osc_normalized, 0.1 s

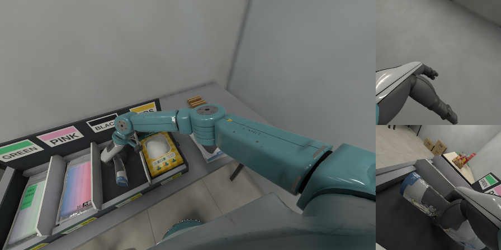R 454 166 39, 0 0 -100, -13 99 0, 0, tips 15 35 124, 22 50 125, 4 49 126. L 207 298 752, 83 -50 24, -45 -86 -24, 96, tips 15 12 123, 21 -106 124, 4 -106 125. Base. Head -20 48. Camera 131 -27 554, 63 -23 -74, -34 -94 0

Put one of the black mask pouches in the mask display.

[0.000, 0.000, 0.000, 0.000, 0.000, 0.000, 1.00, 0.000, 0.000, 0.000, 0.000, 0.000, 0.000, 0.000, 0.000, 0.000, 0.000, 0.000, 0.000, 0.000, 0.000, 0.000, -1.00, 0.000, 0.000, 0.000, 0.000, 0.000, 0.000, 0.000, 0.000, 0.000, 0.000, 0.000, 0.000, 0.000, 0.000]
